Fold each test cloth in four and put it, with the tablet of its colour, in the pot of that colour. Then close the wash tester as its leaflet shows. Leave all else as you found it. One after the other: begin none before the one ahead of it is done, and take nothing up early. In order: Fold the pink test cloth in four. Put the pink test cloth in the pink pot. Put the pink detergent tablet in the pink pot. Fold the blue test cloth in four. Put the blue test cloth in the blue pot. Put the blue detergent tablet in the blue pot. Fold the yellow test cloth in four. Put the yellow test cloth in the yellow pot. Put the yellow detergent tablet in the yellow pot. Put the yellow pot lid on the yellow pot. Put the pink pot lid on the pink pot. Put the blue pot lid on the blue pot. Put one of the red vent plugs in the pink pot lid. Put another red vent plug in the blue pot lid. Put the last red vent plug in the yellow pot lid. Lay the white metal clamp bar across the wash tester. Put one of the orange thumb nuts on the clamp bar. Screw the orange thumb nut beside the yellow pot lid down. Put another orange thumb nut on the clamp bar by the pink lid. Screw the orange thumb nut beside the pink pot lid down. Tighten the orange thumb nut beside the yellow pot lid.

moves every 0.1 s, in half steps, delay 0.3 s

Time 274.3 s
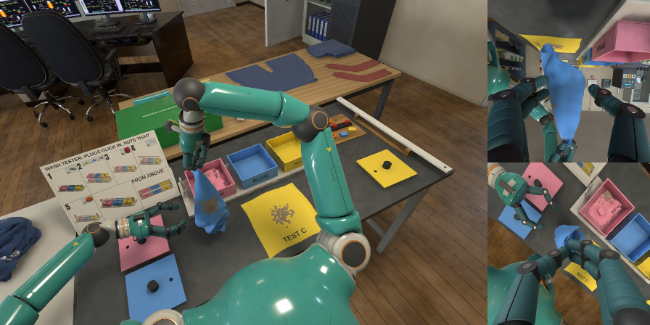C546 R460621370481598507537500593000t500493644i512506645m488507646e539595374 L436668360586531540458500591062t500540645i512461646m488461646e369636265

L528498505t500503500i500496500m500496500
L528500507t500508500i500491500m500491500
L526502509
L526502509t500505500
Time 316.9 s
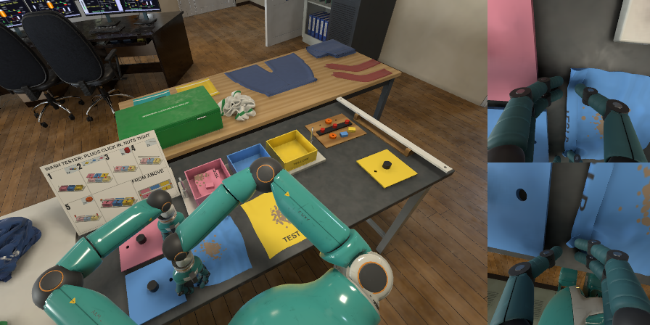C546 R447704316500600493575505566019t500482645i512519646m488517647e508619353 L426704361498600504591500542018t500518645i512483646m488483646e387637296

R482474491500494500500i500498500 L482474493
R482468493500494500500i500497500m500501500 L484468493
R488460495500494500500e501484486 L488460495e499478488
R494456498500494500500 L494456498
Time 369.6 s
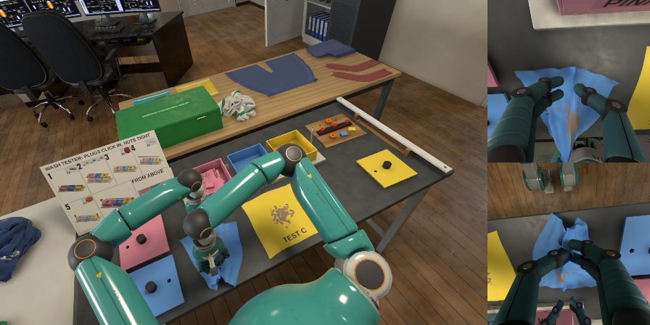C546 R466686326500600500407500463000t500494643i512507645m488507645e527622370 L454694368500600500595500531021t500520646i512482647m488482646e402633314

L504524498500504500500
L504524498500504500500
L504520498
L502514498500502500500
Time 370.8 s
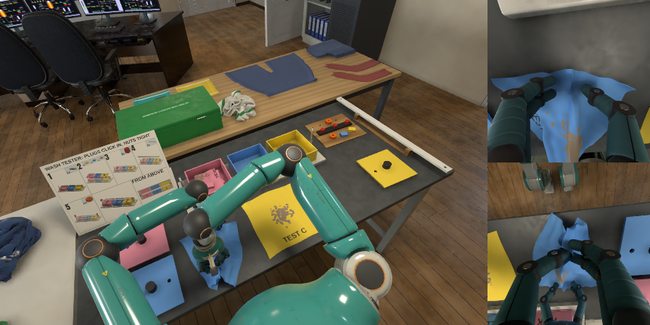C546 R466686326500600500407500463000t500494643i512507645m488507645e527622370 L456706367500600500597500526037t500528646i512473647m488473647e402639316

Lt500498499m500501500
Lt500494498i500504499m500504499
Lt500490497i500507498m500507498
Lt500490498i500507499m500508499
Lt500492498i500506499m500506499
Lt500495499i500505500m500505500
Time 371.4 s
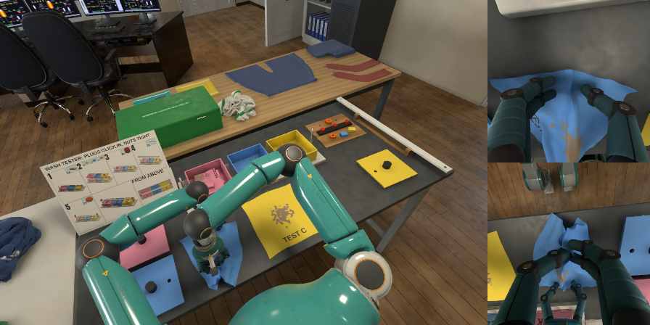C546 R466686326500600500407500463000t500494643i512507645m488507645e527622370 L456706367500600500597500526032t500524644i512475646m488475646e402639316

Lt500496500i500505500m500505500
Li500503500m500503500
Lt500498500i500503500m500503500
Lt500500501i500501501m500501501
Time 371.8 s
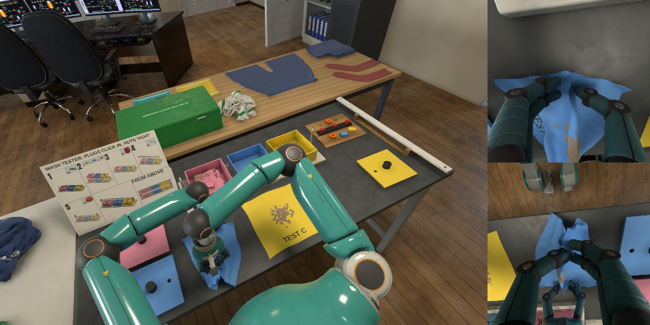C546 R466686326500600500407500463000t500494643i512507645m488507645e527622370 L456706367500600500597500526015t500515642i512482644m488483645e402639316

hold
Lt500503501i500498501m500498501
Lt500503502i500497502
Lt500499501i500500501m500501501
Lt500495499i500502500m500503500
Lt500496499
Lt500495498i500504499m500504499
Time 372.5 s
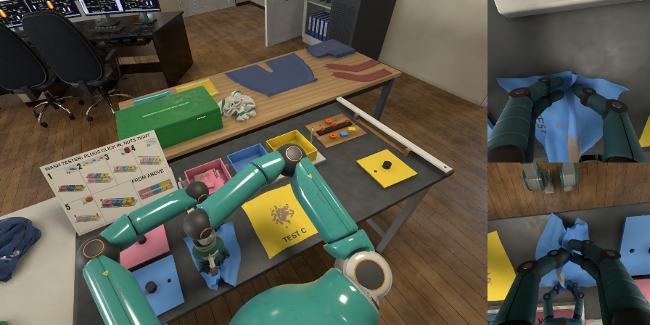C546 R466686326500600500407500463000t500494643i512507645m488507645e527622370 L456706367500600500597500526012t500514644i512485645m488485645e402639316

Lt500499500i500502500m500502500
Lt500497499i500503500m500503499
Lt500496499i500503500m500504499
Li500504499m500504499
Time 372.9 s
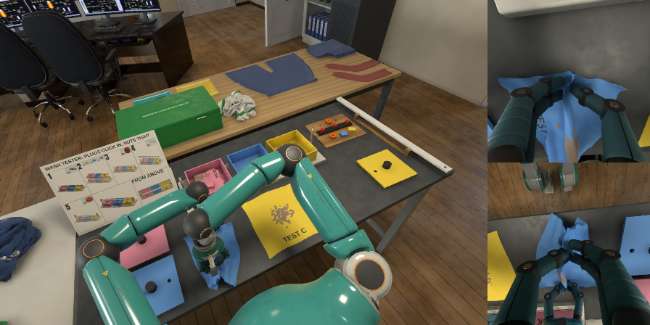C546 R466686326500600500407500463000t500494643i512507645m488507645e527622370 L456706367500600500597500526003t500509643i512488644m488489645e402639316

Lt500496499m500504499
Li500503499
Lt500496499
hold
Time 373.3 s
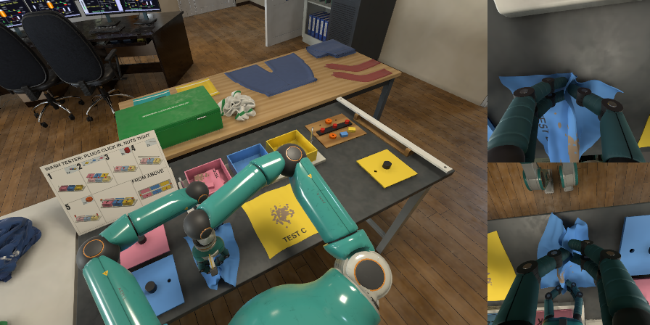C546 R466686326500600500407500463000t500494643i512507645m488507645e527622370 L456706367500600500597500526000t500506643i512491644m488492645e402639316

Lm500504499
Li500504499
hold
hold
Lt500496498
Li500504499
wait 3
R500498500 L500498500
R498496500 L498494502
R498492502 L494484504500498500500
R498490500 L492474504500496500500m500504499
R498488500500498500500 L490466506500494500500e500480494
R498488500 L490464506500494500500e502476494
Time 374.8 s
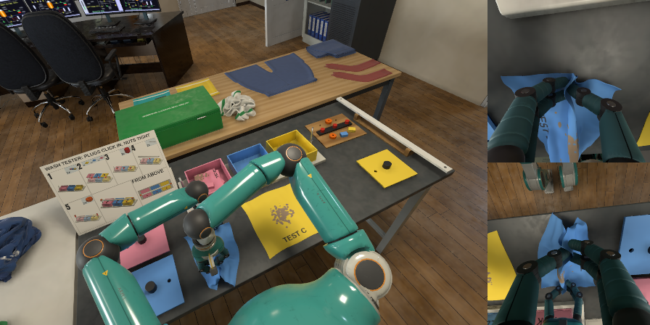C546 R466685326500600500407500463000t500494643i512507645m488507645e527622369 L455705367500600500596500526000t500506643i512492644m488492645e402639315

R498486500 L488464505500494500500t500495498
R498486500500498500500 L488462503500494500500m500504498
R498486500 L488462503500496500500
R498486500500498500500 L488462503500496500500i500504499
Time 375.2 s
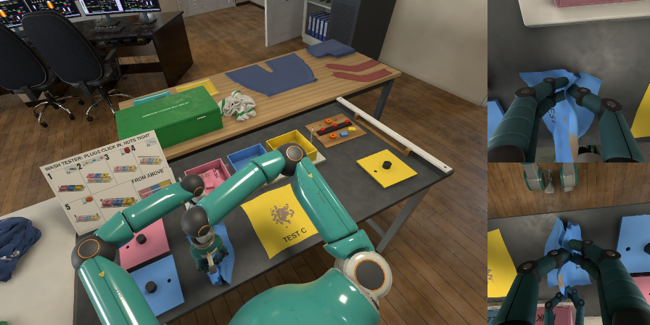C546 R466683326500600500407500462000t500494643i512507645m488507645e527621369 L453697368500600500595500531000t500506643i512492644m488492645e402634314

R498486500 L488464503500494500500
R498486500500498500500 L488464503500494500500
R498486500 L486464501500494500500m500505499
R498486500500498500500 L486464501500494500500
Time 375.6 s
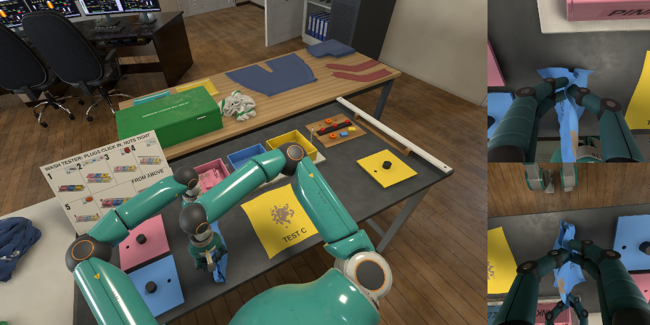C546 R465679326500600500408500461000t500494643i512507645m488507645e527620368 L450689369500600500594500534000t500506643i512492645m488492645e402631312

R498486500 L486464501500494500500
R498486500500498500500 L486464501500494500500m500505498
R498488500500498500500 L486468499500494500500t500494498
R498490500500498500500 L488472499500496500500
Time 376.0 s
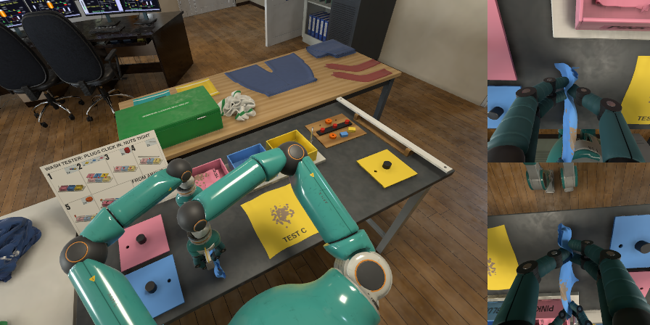C546 R465676326500600500409500459000t500494643i512507645m488507645e527619368 L447681369500600500592500539000t500506643i512492645m488493645e401628310

R500492500 L492480500i500504499
R500494498 L496488500500498502500
Li500505498m500506498
R500500500
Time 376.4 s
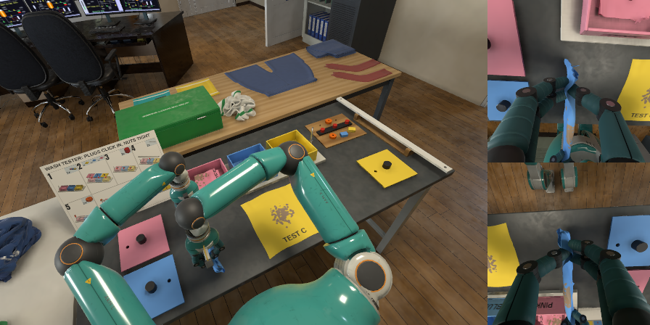C546 R465674326500600500409500458000t500494643i512507645m488507645e527618367 L445675369500600500591499541000t500506643i512492645m488492645e401626309

hold
hold
Lt500494497
hold
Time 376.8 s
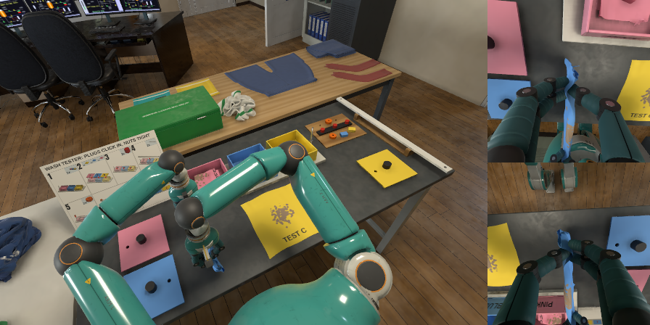C546 R465674326500600500409500458000t500494643i512507645m488507645e527618367 L444674369500600500591500542000t500506643i512492645m488492646e401625309

hold
hold
hold
R502504500 L500504500
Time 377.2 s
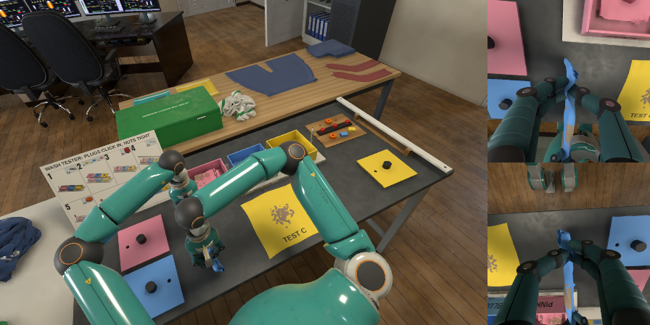C546 R465674326500600500409500458000t500494643i512507645m488507645e527618367 L444674369500600500591500542000t500506643i512492645m488492646e401625309

R504510502 L502510500
R506518502 L506518502
R510526504e506506506 L512526507
R516532507e512508511 L516532507
R518536509500498500500e513514515 L518534507
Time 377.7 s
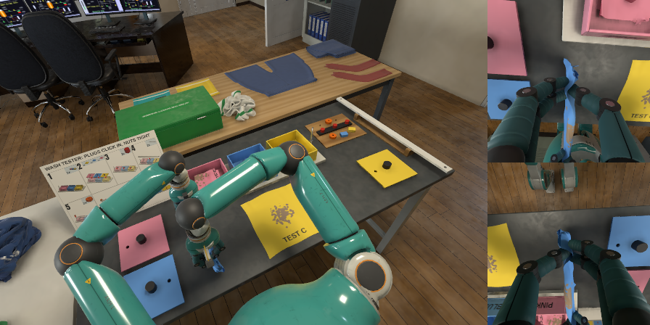C546 R465675326500600500409500458000t500494643i512507645m488507645e527619368 L445676369500600500591500542000t500506643i512492645m488492646e401626309

R522536509 L520536509500500498500
R524534509 L522534511
R525532511 L525532513
R527530513 L529530513
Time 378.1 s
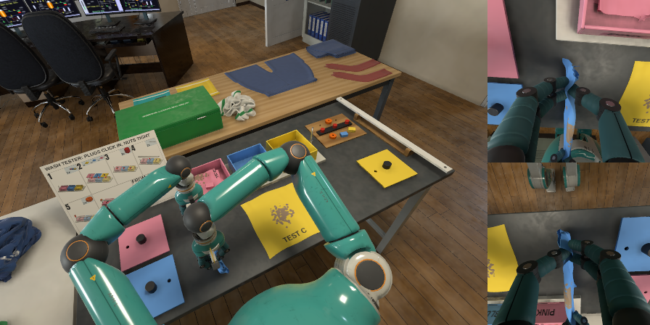C546 R468682327500600500409500458000t500494643i512507645m488507645e530622371 L448683371500600500591500542000t500506643i512492645m488492646e403629312

R529528513 L529528513e519508519
R529528513 L529528513e523506521
R529528513 L529528513
R531528514 L529528513
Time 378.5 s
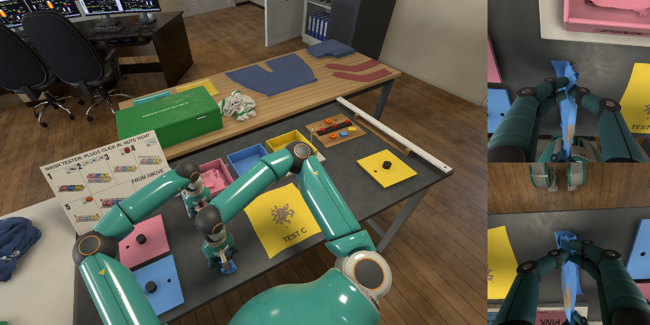C546 R474689330500600500409500458000t500494643i512507645m488507645e535625375 L454690374500600500591500542000t500506643i512492645m488492646e407632317

R531526514 L531526514
R531526514 L531526514
R531524514 L531526516
R531524514e532506510 L531524516
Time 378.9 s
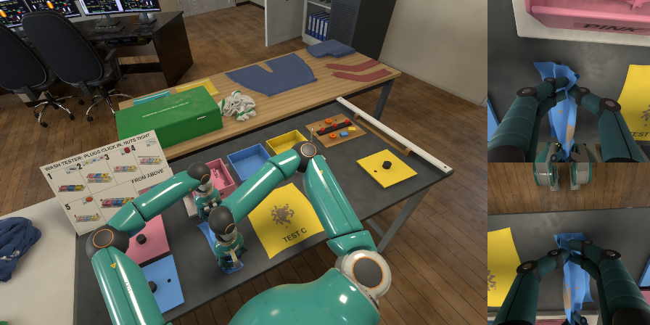C546 R481696333500600500409500458000t500494643i512507645m488507645e541629378 L461696376500600500591500542000t500506643i512492645m488492646e412635321

R533522516 L533522516
R533518516 L533518514
R531514516 L531516514
R527512513 L527512513
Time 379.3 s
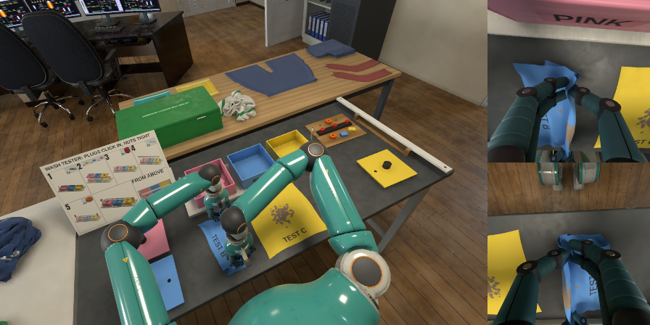C546 R488701336500600500409500458000t500494643i512507645m488507645e548631380 L468701380500600500591500542000t500506643i512492645m488492646e418638326

R520508509 L520508509
R512504505m500495498 L512504507
R506502502t500502499i500498499m500498499 Lt500497499i500502499m500503498
Rt500496501i500503501m500503501 L502500500t500504501i500497501m500498500
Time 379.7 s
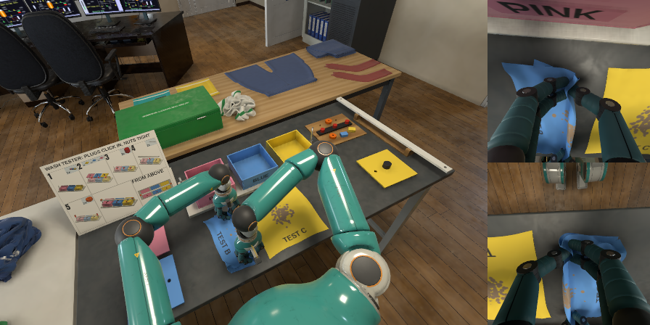C546 R494704339500600500409500458000t500494643i512507645m488507645e555633382 L474704383500600500591500542000t500506643i512492645m488492646e423640329

Rt500491502i500506501m500507501 Lt500509502i500494501m500494501
Rt500491502i500507501m500507501 Lt500509502i500494501m500494501
Ri500505501
Rt500495501i500505501m500505501 Lt500505501i500495501m500495501
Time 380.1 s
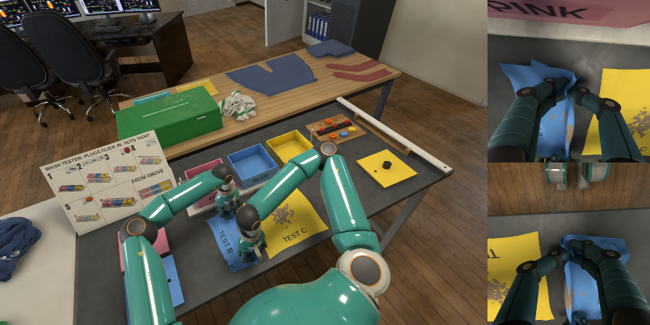C546 R495704340500600500409500458000t500492644i512508645m488508646e556633382 L475705383500600500591500542000t500508644i512491645m488491646e424640329

Rt500494500i500507500m500506500 Lt500507500i500493500m500493500
R502498502t500496500i500504500m500504500 L502500502t500504500i500496500m500496500
R504496502t500496500i500505500m500505500 L504496502t500504500i500495500m500495500
R506492502t500497500m500503500 L506492502i500497500
